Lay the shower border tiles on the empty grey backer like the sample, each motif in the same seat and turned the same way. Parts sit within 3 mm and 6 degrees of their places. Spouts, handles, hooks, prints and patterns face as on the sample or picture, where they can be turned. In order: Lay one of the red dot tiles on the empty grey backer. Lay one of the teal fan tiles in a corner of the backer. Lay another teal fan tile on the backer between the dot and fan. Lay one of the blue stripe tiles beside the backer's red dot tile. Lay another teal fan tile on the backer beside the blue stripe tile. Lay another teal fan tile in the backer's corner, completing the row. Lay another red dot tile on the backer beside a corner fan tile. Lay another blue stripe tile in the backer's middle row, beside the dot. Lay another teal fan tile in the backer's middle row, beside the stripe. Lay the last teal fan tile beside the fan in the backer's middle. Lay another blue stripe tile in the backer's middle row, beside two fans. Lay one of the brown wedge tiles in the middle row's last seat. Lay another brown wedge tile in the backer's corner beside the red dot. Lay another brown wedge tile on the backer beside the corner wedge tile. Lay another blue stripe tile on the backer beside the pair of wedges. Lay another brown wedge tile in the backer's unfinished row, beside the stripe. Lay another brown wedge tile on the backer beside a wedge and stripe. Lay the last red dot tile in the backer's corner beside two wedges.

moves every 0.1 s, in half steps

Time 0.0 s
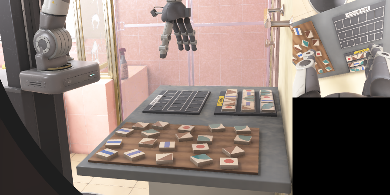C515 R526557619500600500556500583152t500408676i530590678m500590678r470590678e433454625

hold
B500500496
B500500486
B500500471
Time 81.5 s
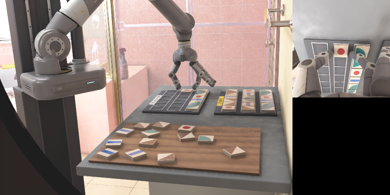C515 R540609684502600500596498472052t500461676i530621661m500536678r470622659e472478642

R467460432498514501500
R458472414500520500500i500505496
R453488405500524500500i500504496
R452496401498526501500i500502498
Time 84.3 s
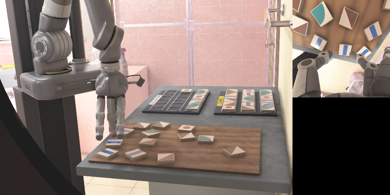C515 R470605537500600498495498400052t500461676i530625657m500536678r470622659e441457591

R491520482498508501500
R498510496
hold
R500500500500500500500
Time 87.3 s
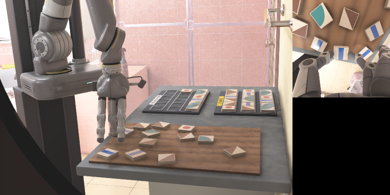C515 R473604541500600498496498400043t500465676i530613666m500531678r470615666e441457592

R541476583500478500500i500494504
R545490592501474502500
R548496592500474500500t500504499i500497502r500497502
R546498593502474499500i500497502r500496503
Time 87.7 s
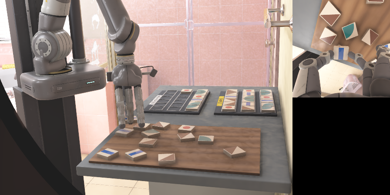C515 R483602561500600497515497401043t500465676i530608670m500531678r470613667e437454601

R545498592502474499500
R545500592502474499500
R547500591500474500500
R547500591500474500500r500501499
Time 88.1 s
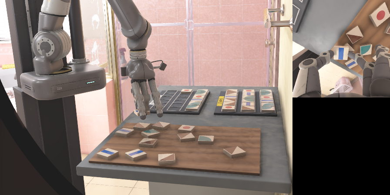C515 R493602581501600497534497406043t500465676i530606671m500531678r470610669e438454607

R545500592502474499500
R545500592503474501500
R546498593503474501500r500498501
R546498593502474499500
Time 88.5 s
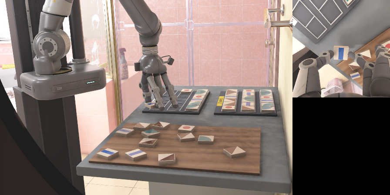C515 R501602599500600498550498414043t500465676i530606671m500531678r470611668e441455612

R545500592502474499500
R545500592502474499500r500497502
R547500591502474499500
R545500592502474499500
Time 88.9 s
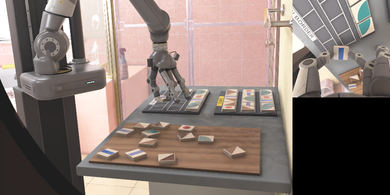C515 R511602620501600498567498426043t500465676i530606671m500531678r470607670e447457617

R545500592502474499500
R545498592502474499500e529518537
R545498592500474500500e529520537
R545500592499474498500
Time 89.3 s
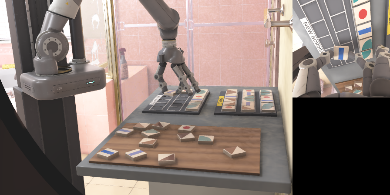C515 R521602640501600498580498441043t500465676i530606671m500531678r470606671e454461625

R547502591502474499500
R545502592502474499500
R544506590502474499500
R541512584502474499500
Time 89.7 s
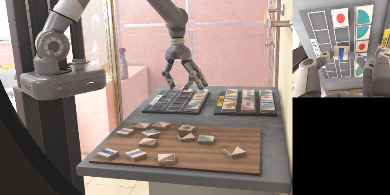C515 R532603663501600499592498460043t500465676i530606671m500531678r470606671e463468632

R538520573501476497500
R524524548501482497500
R511524522502486499500
R503516505
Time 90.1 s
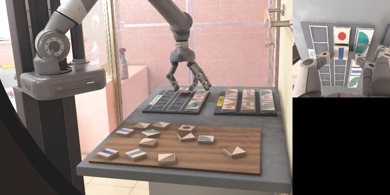C515 R537608672502600499596498473043t500465676i530606671m500531678r470606671e469474637

R500506500
hold
hold
hold
hold
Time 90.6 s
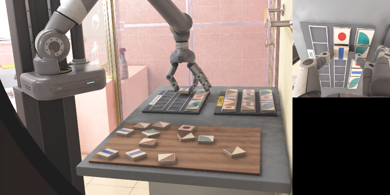C515 R537609672502600500596498473043t500465676i530606671m500531678r470606671e470474637

R500502500
R500506500
R499510498500498500500
R499514498
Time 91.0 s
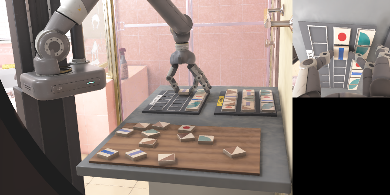C515 R537610672502600500596498473043t500465676i530606671m500531678r470606671e470475637

R500514500
R500510500
R500506500
hold
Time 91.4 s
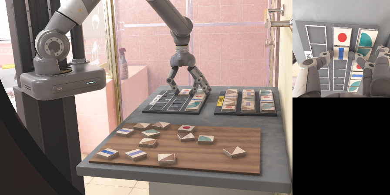C515 R537613672502600500596498473043t500465676i530606671m500531678r470606671e472476638

R500502500
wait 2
Rt500503500m500495499
Rt500501500m500498500
R500498500t500499500m500501500
Rt500498500m500502500
Rt500496500m500503500
Rm500503500
Rt500498500i500504497m500503500r500504497
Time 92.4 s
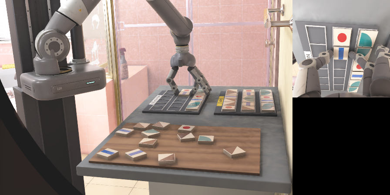C515 R537613672502600500596498473048t500463676i530606671m500534678r470606671e472476638

Ri500511492r500511492
Ri500514490r500514490
Ri500513491r500513491
Ri500508493r500508493
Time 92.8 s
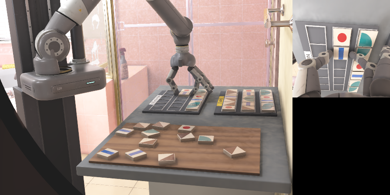C515 R537613672502600500596498473051t500462676i530620661m500536678r470620661e472476638

Ri500504496r500504496
Ri500503497r500503497
R499496498
R499484498i500505496r500505496
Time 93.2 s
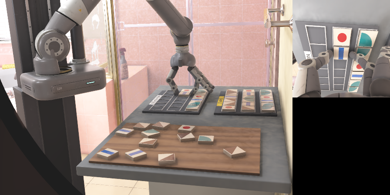C515 R537612672502600500596498473051t500462676i530621661m500536678r470621661e472476638

R499470494500502500500i500505496r500505496
R500460469500508500500
R500458437498514501500i500501499r500501499
R502468412500522500500i500501499r500501499
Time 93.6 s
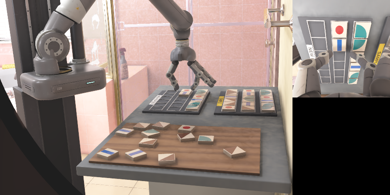C515 R537606667502600499595498469051t500462676i530624658m500536678r470624658e467471634

R502482399500530500500i500502498r500502498
R504492394500534500500
R505498393500534500500
R504498391498534501500
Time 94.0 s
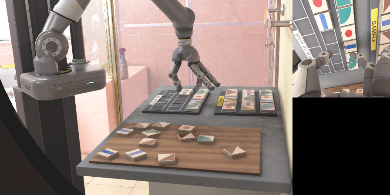C515 R538602642502600499584498446051t500462676i530623659m500536678r470623659e464467625

R503500392498532501500
R501500393500532500500
R503500392500534500500
R504498394500534500500
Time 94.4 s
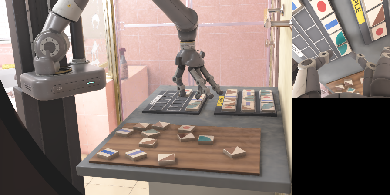C515 R539602618502600499568498426051t500462676i530623659m500536678r470623659e464466617

R504500394498532501500
R504500394498532501500
R503500392500534500500
R503500392500534500500
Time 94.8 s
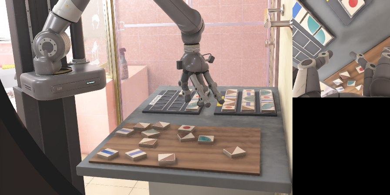C515 R539602598501600498550498413051t500462676i530623659m500536678r470623659e466468610

R503500392500532500500
R504500394500532500500
R504500394497532499500
R503500392497534499500
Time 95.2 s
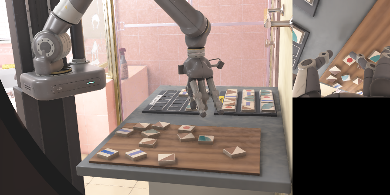C515 R540602571500600498523498403051t500462676i530623659m500536678r470623659e469471602

R504500394500534500500
R503502392500532500500
R504504394499532498500
R503510403499532498500
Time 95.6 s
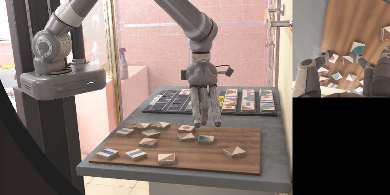C515 R541602547500600498498498400051t500462676i530623659m500536678r470623659e474477593

R503516416498530501500
R500522442498524501500
R500522473499516498500e517520494
R500514491e510508502
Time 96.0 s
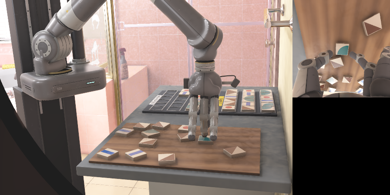C515 R542607534499600499479498402051t500462676i530623659m500536678r470623659e478483587

hold
hold
hold
R499508498
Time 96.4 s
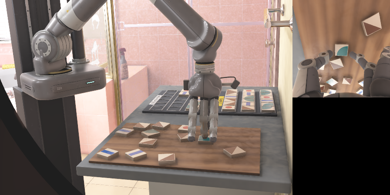C515 R542607534500600498479498402051t500462676i530623659m500536678r470623659e479483587

R501518497
R501520497
R500516500
R498514501
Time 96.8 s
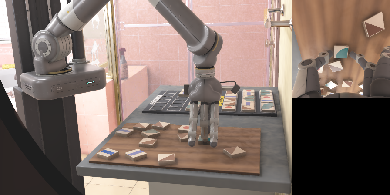C515 R542611533500600498479498402051t500462676i530623659m500536678r470623659e480485586

R500512500
R500508500
R500504500
hold
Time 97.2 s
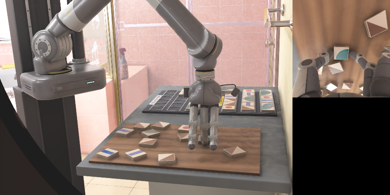C515 R542613533500600498479498402051t500462676i530623659m500536678r470623659e481486586

hold
hold
hold
Rt500499500
R500502500
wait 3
Rt500503500i500502498m500496500r500502498
Rt500505500m500494500
R500500500
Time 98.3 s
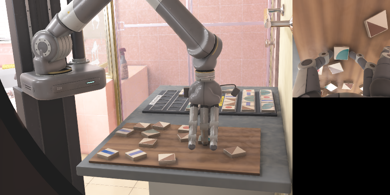C515 R542613533500600498479498402050t500462676i530623659m500535678r470623659e481486586

Rt500505500i500502498m500499500r500502498
Rt500501500m500498499
Rt500503499i500501499m500494498r500501499
Rt500503499i500498502m500492498r500498502
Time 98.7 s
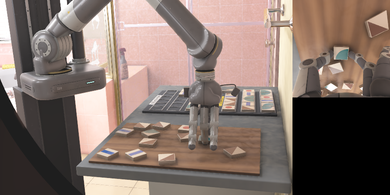C515 R542613533500600498479498402044t500464676i530622660m500532678r470622660e481486586

R500488500t500504499i500496503r500496503
R499472503500498500500i500495504r500495504
R499456525500494500500i500496503r500496503
R496452555500486500500i500499501r500499501
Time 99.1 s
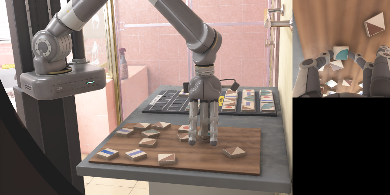C515 R542608535500600498481498402043t500464676i530614666m500531678r470614666e478483588

R494462583498476501500
R494478601498470501500
R495490607501466502500
R493496608501464502500
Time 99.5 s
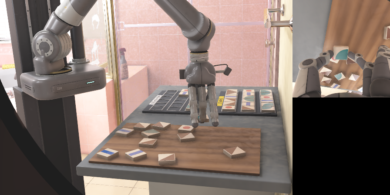C515 R540602556500600497502497400043t500464676i530614666m500531678r470614666e472474598

R493498608501464502500
R493498608501464502500
R493500608502464499500
R493500608502464499500
